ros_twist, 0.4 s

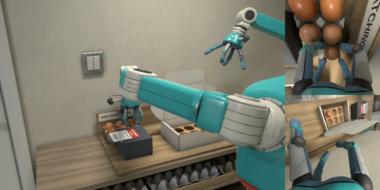R 489 -131 1169, 6 49 -87, 91 33 25, 126, tips 0 -90 114, 20 0 123, 0 92 112, -20 0 123. L 625 270 934, 4 0 -100, 79 61 3, 52, tips 0 33 123, 33 0 123, 0 -33 124, -32 0 123. Camera -304 722 1387, 83 -46 -31, -49 -87 -3

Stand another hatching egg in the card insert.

right_twist: {linear: {x: 0.000, y: 0.000, z: 0.000}, angular: {x: 0.00, y: 0.00, z: 0.00}}
right_gripper: {position: 0.126}
right_thumb: {thumb_x: 0.000, thumb_y: 0.000, thumb_z: 0.000}
right_index: {index_x: 0.000, index_y: 0.000, index_z: 0.000}
right_middle: {middle_x: 0.000, middle_y: 0.000, middle_z: 0.000}
right_ring: {ring_x: 0.000, ring_y: 0.000, ring_z: 0.000}
left_twist: {linear: {x: 0.000, y: 0.000, z: 0.000}, angular: {x: 0.00, y: 0.00, z: 0.00}}
left_gripper: {position: 0.037}
left_thumb: {thumb_x: 0.000, thumb_y: -0.020, thumb_z: -0.004}
left_index: {index_x: -0.027, index_y: 0.000, index_z: -0.006}
left_middle: {middle_x: 0.000, middle_y: 0.028, middle_z: -0.007}
left_ring: {ring_x: 0.028, ring_y: 0.000, ring_z: -0.007}
